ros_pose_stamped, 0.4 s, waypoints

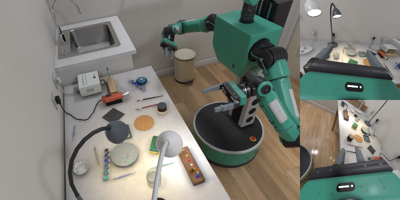R 456 -177 959, 40 81 -42, 79 -8 60, 32. L 522 402 1093, 98 -16 -11, -17 -98 -5, 110. Base. Camera 937 932 1697, -21 -71 -67, -93 35 -8
right_pose: {position: {x: 0.4558, y: -0.1770, z: 0.9591}, orientation: {x: -0.510, y: -0.670, z: -0.529, w: 0.102}}
right_gripper: {position: 0.0323}
left_pose: {position: {x: 0.5224, y: 0.4020, z: 1.0927}, orientation: {x: 0.741, y: -0.078, z: 0.666, w: 0.037}}
left_gripper: {position: 0.1100}
base: {forward: 0.0000, left: 0.0000, turn_left: 0.000}

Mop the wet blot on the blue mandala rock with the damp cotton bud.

right_pose: {position: {x: 0.5090, y: -0.1808, z: 0.9559}, orientation: {x: -0.320, y: -0.842, z: -0.426, w: -0.084}}
left_pose: {position: {x: 0.5225, y: 0.4021, z: 1.0928}, orientation: {x: 0.741, y: -0.078, z: 0.666, w: 0.038}}
base: {forward: 0.0000, left: 0.0002, turn_left: 0.000}
